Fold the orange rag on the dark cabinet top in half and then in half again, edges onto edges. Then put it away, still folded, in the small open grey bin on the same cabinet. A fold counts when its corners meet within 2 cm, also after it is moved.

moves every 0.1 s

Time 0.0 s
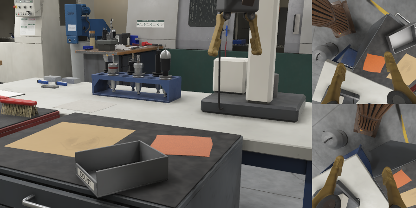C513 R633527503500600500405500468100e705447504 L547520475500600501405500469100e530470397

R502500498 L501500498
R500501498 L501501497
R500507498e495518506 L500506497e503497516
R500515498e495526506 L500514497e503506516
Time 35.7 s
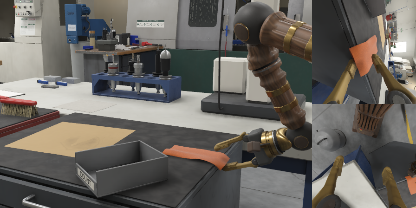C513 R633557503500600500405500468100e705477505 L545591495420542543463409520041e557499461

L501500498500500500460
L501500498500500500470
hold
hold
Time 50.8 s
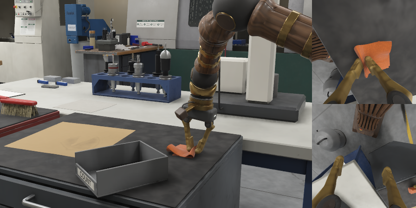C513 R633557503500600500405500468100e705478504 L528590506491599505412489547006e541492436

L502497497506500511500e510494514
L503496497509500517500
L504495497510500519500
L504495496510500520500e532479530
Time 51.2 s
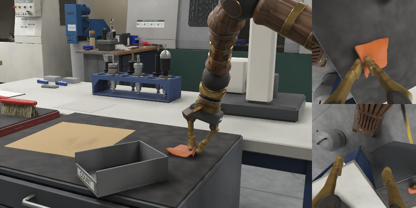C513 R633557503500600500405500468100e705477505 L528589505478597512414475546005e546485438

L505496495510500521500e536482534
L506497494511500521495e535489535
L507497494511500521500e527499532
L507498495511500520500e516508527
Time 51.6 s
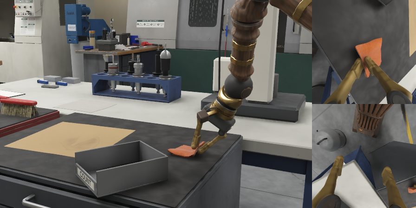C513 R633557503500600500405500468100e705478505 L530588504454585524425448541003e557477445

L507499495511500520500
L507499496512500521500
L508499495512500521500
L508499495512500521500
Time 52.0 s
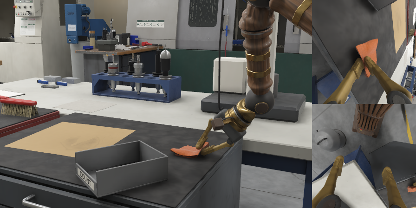C513 R633557503500600500405500468100e705478504 L532588503438571533437430534003e559480450

L509499494512500521500
L509500494511500520500
L509500494510500518500
L507500496507500513500
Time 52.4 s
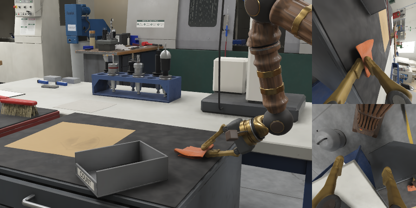C513 R633557503500600500405500468100e705478504 L535588502424551541455414524003e563488460

L504500497
hold
hold
hold
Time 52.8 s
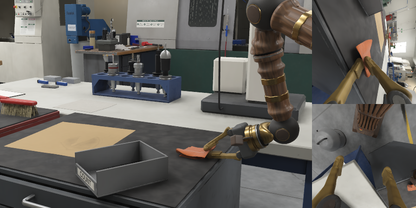C513 R633557503500600500405500468100e705478504 L536588501420542543463409519003e564491463

L501497498499500498500
L501495498498500497511
L501495498498500497500
hold
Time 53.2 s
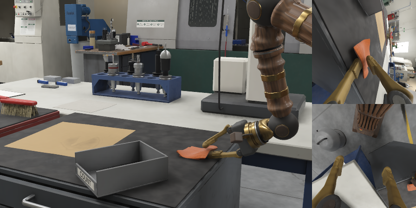C513 R633557503500600500405500468100e705478504 L536587501421545542460411521014e564489462

hold
L501499498499500499508
L504498496498500496500
L508498494495500490514
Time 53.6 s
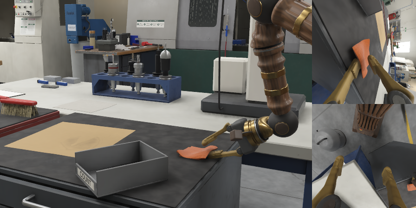C513 R633557503500600500405500468100e705478505 L536586501422547542459412522024e564488461

L509496493492500485500
L509496492488500478518
L504495494485500472500
L499495496482500467516
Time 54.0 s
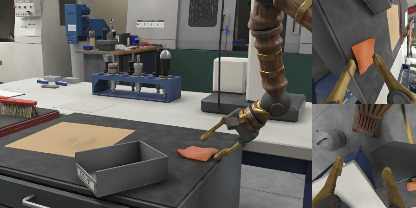C513 R633557503500600500405500468100e705478505 L538585499436570532439428534049e561478451

L495492501483500466500e495481474
L494490504485500468500e486497480
L493491508487500469500e468517480
L494494506486501468500e454538482
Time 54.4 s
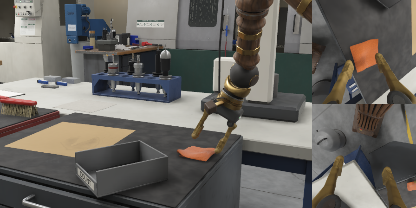C513 R633557503500600500405500468100e705478505 L535582502465592517418461543058e557473439

L497498502485501467500e450552488
L500500498486501470500
L502501497489501476500
L502500497493501485500
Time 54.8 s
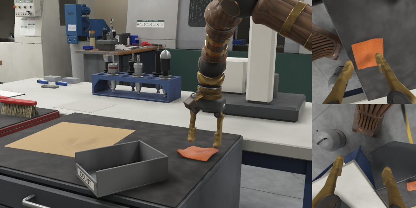C513 R633557503500600500405500468100e705477504 L534582502494600503412493547058e543485433

L502500497
hold
hold
hold
L504506495500505501500
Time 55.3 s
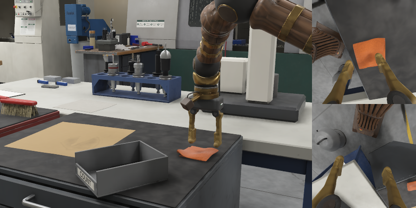C513 R633557503500600500405500468100e705477504 L535583502500600500412501547058e541488433

L508512493500509501500
L508518493
L504519495500505501500
L501515497
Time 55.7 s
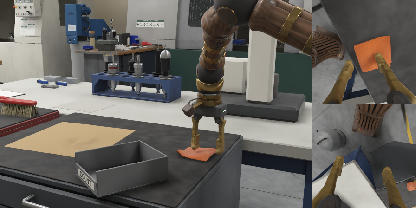C513 R633557503500600500405500468100e705477505 L537588501500600500416500554058e541489434

L500510498
hold
L501501497
L504501496500497500500
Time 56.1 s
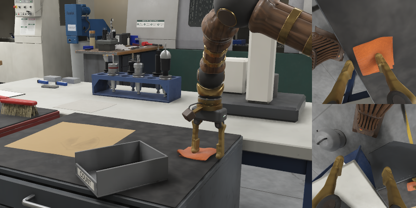C513 R633557502500600500405500468100e705477505 L536590501499600500416499555058e541490435

L509501495500494500500
L514501494500492499500
L516501493500491499500
L512501494499493499500
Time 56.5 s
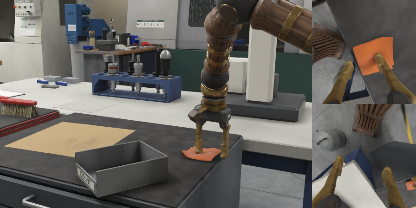C513 R633557503500600500405500468100e705477505 L540590500499600501413499549059e542488435

hold
L503501496499498500500
hold
hold
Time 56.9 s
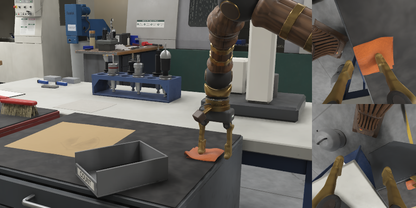C513 R633557503500600500405500468100e705477505 L541590500499600501411499545059e543487435

L501501497
L501503497501499503500
L502506497503499509500
L504509496506499515500e522491528
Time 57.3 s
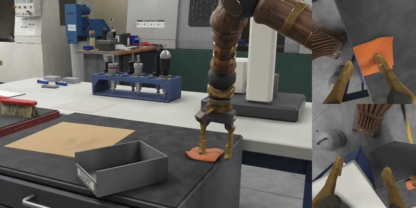C513 R633557502500600500405500468100e705477505 L541591500493600504411492545059e545485436

L505510495508500520500e535484537
L506511494510500521500
L507511493510500522500e558486553
L507511491509500521500e553498551
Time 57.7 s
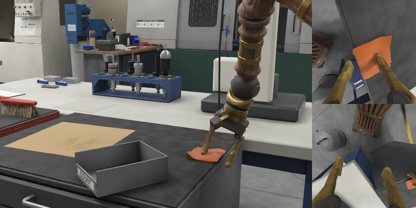C513 R633557503500600500405500468100e705477505 L542593499469594515416465542059e560475447

L507510492509500521500
L507510494510500521500
L507509495511500521500
L506509496511500521500
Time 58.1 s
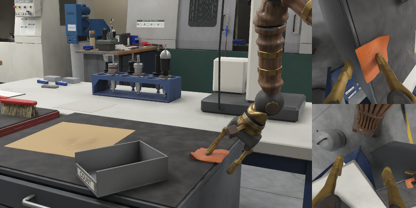C513 R633557502500600500405500468100e705477505 L544595498447581525428441536059e568477456

L506508496511500521500
L506508496511501521500
L506507496511501521500
L506506495510500522500
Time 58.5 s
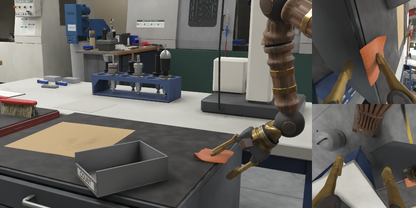C513 R633557503500600500405500468100e705477504 L545597497431564534443423529059e572487465

L506506495510500522500
L504500497509500518500
L499490500
L497482500503500505500
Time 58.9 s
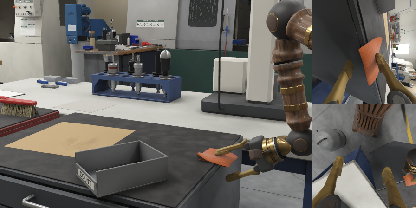C513 R633557503500600500405500468100e705478504 L547597497420545540460411520058e579497474

L498477499
L501480498
hold
hold
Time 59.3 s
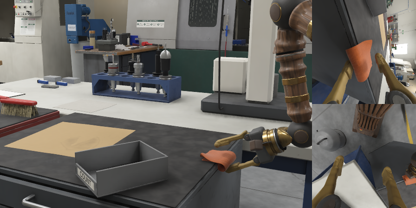C513 R633557503500600500405500468100e705477505 L546591497419543540461410519058e580492472

L501498498
L501499498500500500460
L501499498500500500460
L501500498500500500460
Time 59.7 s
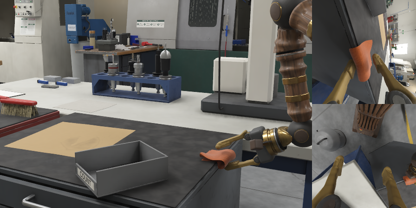C513 R633557503500600500405500468100e705477504 L546590497419543540461410520036e580491472

L500500498500500500460
L500500498500500500490
L500499498500500500495
L500499498500500500492
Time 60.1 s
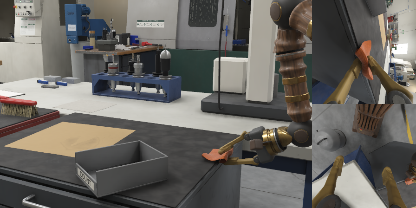C513 R633557503500600500405500468100e705477505 L546590497419543540461410520010e580491472

L501499499500500500493
L501500499500500500495
hold
L500498498499500499500
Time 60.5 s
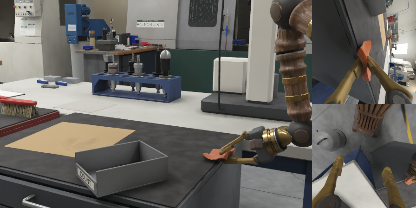C513 R633557503500600500405500468100e705477505 L546590497419543540461410520008e580491472

L501493498498500496500
L501487497496499492500
L502482497495499488500
L502483497495500489500
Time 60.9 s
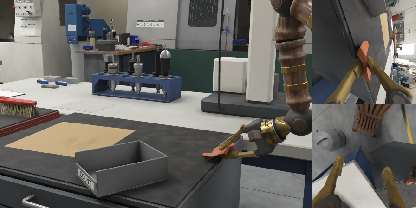C513 R633557503500600500405500468100e705477505 L546586497423552538453415523008e579484467

L502488498496500492500
hold
hold
hold
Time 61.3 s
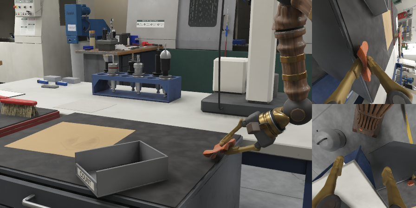C513 R633557503500600500405500468100e705478505 L547584497426557536449418526008e577478462

hold
L498487497501499499500
L494473495501496498500
L483458489500490495500
L471450483500483492500
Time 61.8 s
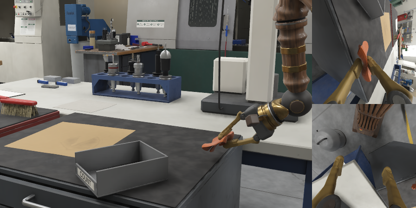C513 R633557503500600500405500468100e705477505 L545578496426558534447419523008e577472456

L459451477501479490500e487468452
L450457473501478490500e482478454
L443465469501478490500e477489461
L439472467501479491500e475498468
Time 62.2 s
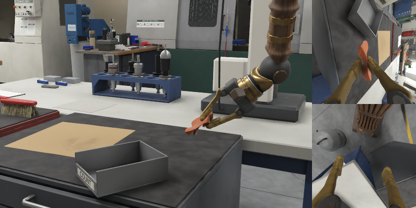C513 R633557503500600500405500468100e705478505 L529563489427567516434425509008e572460437

L437478466501480491500e472505474
L435483466500481491500e469512480
L434488465500481491500e466518485
L434492465500481492500e464523489
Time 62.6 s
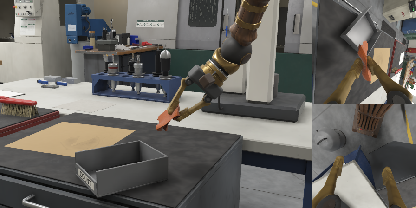C513 R633557503500600500405500468100e705478505 L508557478433574501426433492008e563460424

L435495464500480492500e461529493
L435499464500479491500e460535498
L435504465501477490500e458542505
L438510467501475489500e459549513
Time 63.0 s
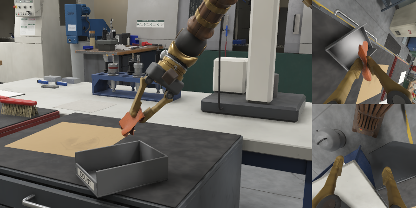C513 R633557503500600500405500468100e706478505 L489556469442580488423441477008e551468417

L452513473501477490500
L469515480500482492500
L485511488500489496500
hold
